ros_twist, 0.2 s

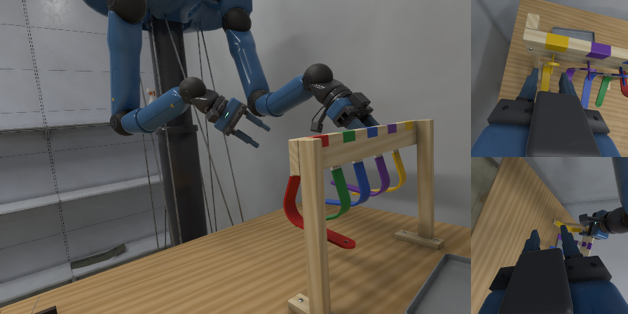R 409 -13 1034, 50 60 -62, 47 41 78, 44. L 686 81 1006, 68 -3 -73, -5 -100 0, 44. Base. Camera 978 -547 1078, -78 61 -12, 62 78 -9

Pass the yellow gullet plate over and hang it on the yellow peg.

right_twist: {linear: {x: 0.000, y: 0.000, z: 0.000}, angular: {x: 0.00, y: 0.00, z: 0.00}}
right_gripper: {position: 0.044}
left_twist: {linear: {x: -0.139, y: 0.007, z: 0.051}, angular: {x: 0.00, y: 0.00, z: 0.00}}
left_gripper: {position: 0.044}
cmd_vel: {linear: {x: 0.000, y: 0.000}, angular: {z: 0.00}}
